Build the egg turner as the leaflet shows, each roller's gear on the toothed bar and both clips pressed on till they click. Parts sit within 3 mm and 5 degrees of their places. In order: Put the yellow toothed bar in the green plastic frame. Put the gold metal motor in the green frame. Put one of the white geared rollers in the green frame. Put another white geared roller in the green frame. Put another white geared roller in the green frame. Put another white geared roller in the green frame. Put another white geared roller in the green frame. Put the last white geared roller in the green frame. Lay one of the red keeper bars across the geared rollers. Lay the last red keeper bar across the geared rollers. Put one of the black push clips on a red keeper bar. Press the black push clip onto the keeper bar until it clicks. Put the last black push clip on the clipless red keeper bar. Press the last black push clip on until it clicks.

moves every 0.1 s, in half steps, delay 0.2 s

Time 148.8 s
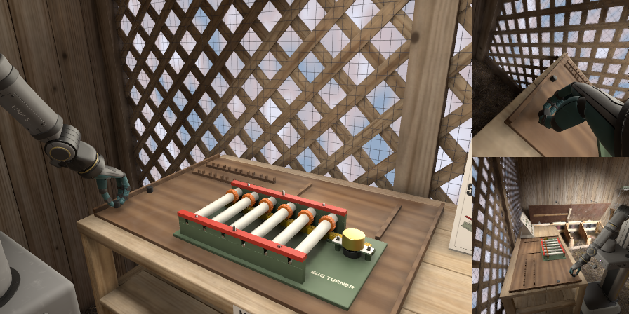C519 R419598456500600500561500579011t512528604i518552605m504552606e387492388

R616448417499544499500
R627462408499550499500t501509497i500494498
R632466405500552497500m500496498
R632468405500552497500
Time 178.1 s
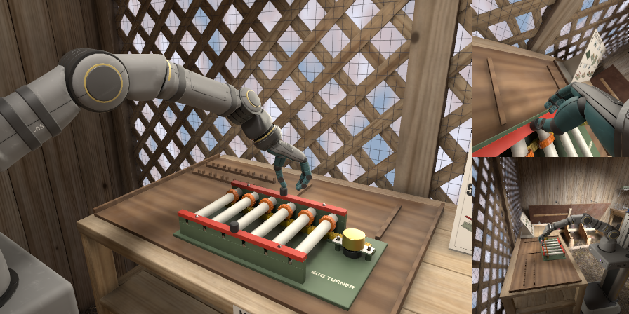C519 R529584439500600506599501488020t513523604i517557605m503556606e447515388

R497492500
R489490503
R476492508
R473502508t500501499
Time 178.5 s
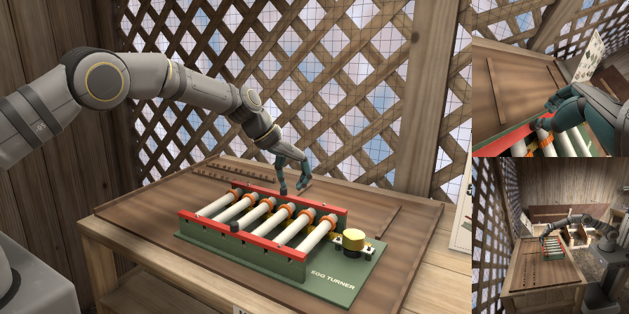C519 R529584439500600505599501487022t513522606i517557605m503556606e446515387

R480514506
R492522503t500505499m500499500
R497520500
R500512500t500502500i500498500m500498500
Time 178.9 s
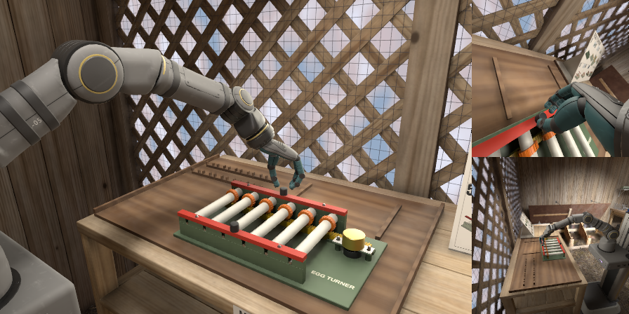C519 R525584440500600505599500487021t513522605i517557605m503556606e444512388

Rt500501500i500499500
hold
Ri500498500
Ri500496500m500494500
Ri500495500
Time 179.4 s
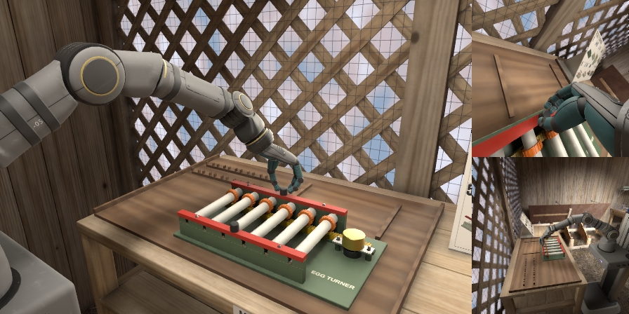C519 R525587440500600504599500487017t513525605i517555605m503554605e444513388

Ri500495500m500494500
Ri500495500m500500499
Rt500502500i500499500m500498499
Rm500497499
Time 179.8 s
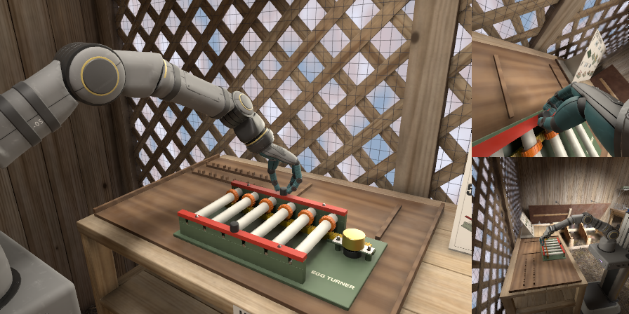C519 R525586440500600505599500487013t513524605i517550605m503550606e444513388

Rt500503499
R500496500
R500492500
R500490500
R500490500
hold
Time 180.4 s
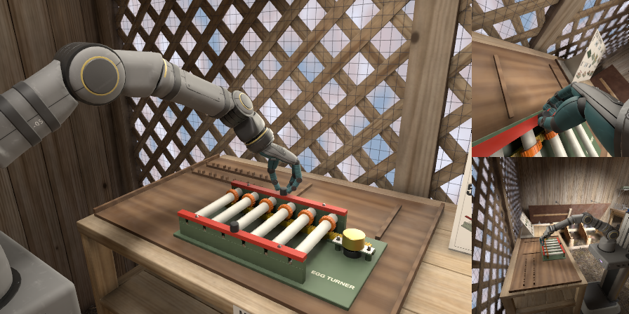C519 R525586440500600504599500487013t513525605i517551606m503550606e444513388

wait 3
Ri500501500m500500499
R499502499t500497500i500504500m500504499
R500500500t500494501i500508500m500508500
R501494499t500493500i500508500m500509500
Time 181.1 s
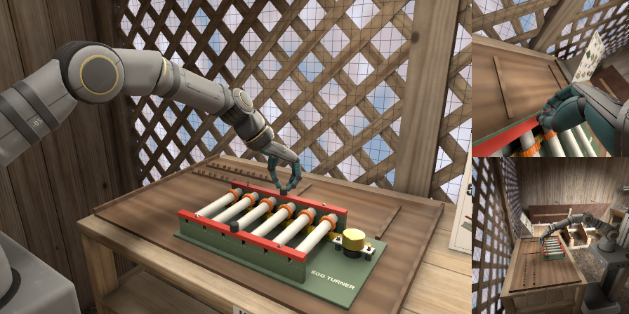C519 R525585440500600505599500487010t513527604i517550605m503549606e444512388

R501478499t500495500
R498458496t500499500i500501500m500501500
R491428489t500495500i500505500m500505500
R483402478t500490500i500510500m500510500
